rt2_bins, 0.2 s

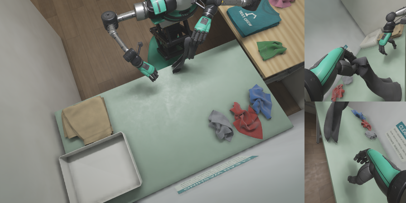R 458 -408 122, -1 0 -100, 71 70 0, 60, tips 15 9 124, 21 84 126, 4 84 125, -12 85 122, -27 87 109. L 461 -132 313, 31 -37 -88, -56 67 -48, 0, tips 17 -48 120, 21 -63 126, 4 -61 125, -12 -54 122, -27 -56 109. Base. Camera 944 -578 1206, -27 10 -96, 40 92 -2

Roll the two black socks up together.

0 128 128 128 128 128 128 96 128 128 128 128 128 128 128 128 128 128 128 128 128 128 128 134 131 120 129 129 133 255 128 128 128 128 128 128 128 128 128 128 128 128 128 128 128 128 128 128
